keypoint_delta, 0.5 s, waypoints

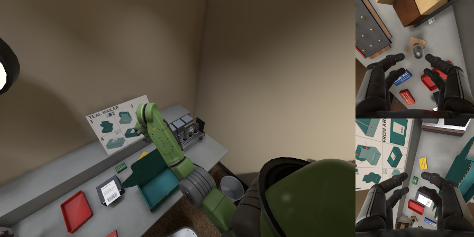R -186 509 432, -31 89 35, 74 45 -49, 27, tips 18 -22 146, 18 21 146, -18 21 146, -18 -21 146. L -707 706 -10, -3 100 0, -17 -1 99, 43, tips 18 29 146, 18 -29 146, -18 -29 146, -18 29 147. Base. Camera 873, 0 67 74, 100 0 0

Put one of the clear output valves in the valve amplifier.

R500500500498498502504502497t500500500i500500500m500500500r500500500 L485565506524502492492500507t500495500i500505500m500505500r500495500 B500500500
